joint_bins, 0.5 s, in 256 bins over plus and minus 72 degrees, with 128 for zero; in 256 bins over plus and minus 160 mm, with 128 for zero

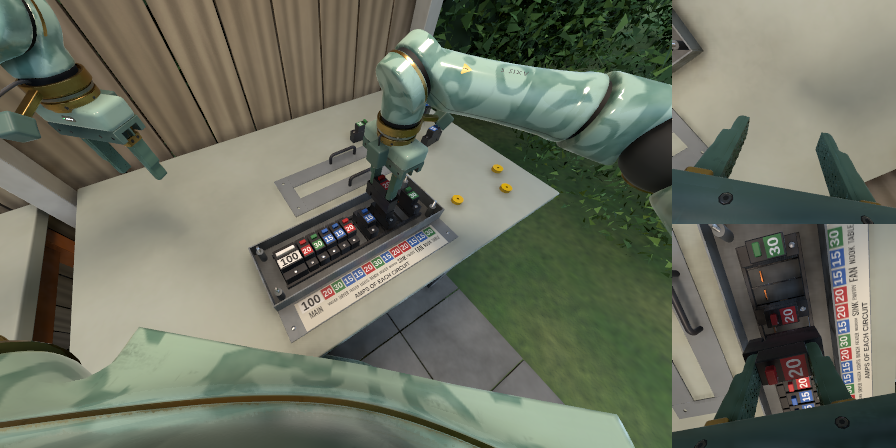R joints 98 17 -90 92 -126 111 88, 479 -37 143, 0 0 -100, -76 -65 0, 43. L joints 124 81 -105 115 141 -122 73, 389 407 211, -1 0 -100, 7 100 0, 66. Torso joints 326. Base. Head 9 56. Camera 141 11 489, 55 9 -83, 15 -99 0

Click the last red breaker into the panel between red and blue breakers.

127 128 127 127 127 127 129 72 128 128 128 128 128 128 128 153 128 128 128 128 128 128
